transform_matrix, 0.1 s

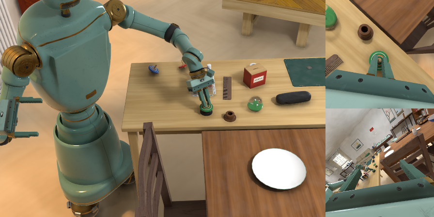R 385 -363 1081, 72 69 -7, 61 -67 -42, 110. L 591 297 813, 49 -15 -86, -30 -95 -1, 13. Base. Camera 1384 -745 1940, -54 52 -66, 73 68 -6
right matrix: 0.341 0.609 0.716 0.385 -0.261 -0.670 0.695 -0.363 0.903 -0.423 -0.070 1.081; gripper: 0.110
left matrix: 0.818 -0.305 0.488 0.591 -0.265 -0.952 -0.150 0.297 0.511 -0.006 -0.860 0.813; gripper: 0.013
base: 0.000 0.000 0.000

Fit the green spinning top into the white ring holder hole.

right matrix: 0.341 0.610 0.716 0.385 -0.261 -0.670 0.695 -0.364 0.903 -0.423 -0.069 1.081
left matrix: 0.818 -0.305 0.488 0.591 -0.265 -0.952 -0.150 0.296 0.510 -0.006 -0.860 0.813; gripper: 0.000
